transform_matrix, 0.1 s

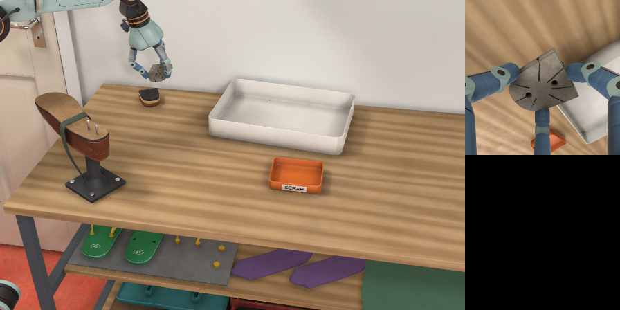R 534 467 180, 20 17 -97, 88 40 25, 56, tips 0 -35 147, 30 18 147, -33 19 147. Base. Camera 1044 -977 912, -17 81 -56, 98 20 -1
matrix: -0.427 0.882 0.199 0.534 0.901 0.399 0.168 0.467 0.069 0.251 -0.966 0.180; gripper: 0.056; thumb: 0.000 -0.035 0.147; index: 0.030 0.018 0.147; middle: -0.033 0.019 0.147
base: 0.000 0.000 0.000

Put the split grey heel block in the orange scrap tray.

matrix: -0.427 0.882 0.198 0.534 0.901 0.399 0.169 0.467 0.070 0.251 -0.966 0.180; gripper: 0.041; thumb: 0.000 -0.026 0.144; index: 0.020 0.011 0.143; middle: -0.020 0.010 0.144
base: 0.005 -0.033 0.000
